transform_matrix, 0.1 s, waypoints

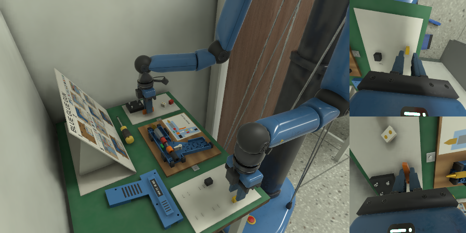R 472 -285 812, 0 0 -100, -12 99 0, 14. L 350 252 838, 0 0 -100, -5 100 0, 23. Base. Camera 661 542 1432, -28 -73 -62, -93 37 -1
right matrix: -0.993 -0.119 -0.002 0.472 -0.119 0.993 0.001 -0.285 0.001 0.001 -1.000 0.812; gripper: 0.014
left matrix: -0.999 -0.053 0.002 0.350 -0.053 0.999 0.001 0.252 -0.002 0.001 -1.000 0.838; gripper: 0.023
base: 0.000 0.000 0.000

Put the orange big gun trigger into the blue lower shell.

right matrix: -0.993 -0.122 0.004 0.466 -0.122 0.993 -0.003 -0.263 -0.003 -0.004 -1.000 0.858; gripper: 0.009
left matrix: -0.999 -0.054 0.002 0.350 -0.054 0.999 0.001 0.252 -0.002 0.001 -1.000 0.838
base: 0.001 0.000 0.000
